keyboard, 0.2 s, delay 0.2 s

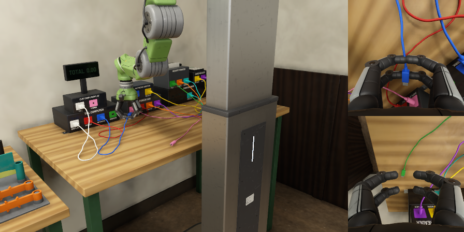R 298 332 1742, 0 100 0, -75 0 -66, 28, tips 19 -22 131, 18 22 131, -18 22 131, -18 -22 131. L -221 440 1330, 0 100 0, -98 0 19, 0, tips 19 5 129, 18 -4 129, -18 -12 128, -18 12 127. Base. Camera 477, -1 31 95, 100 2 0

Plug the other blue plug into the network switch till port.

L> d30 r24 w15 q14 l1
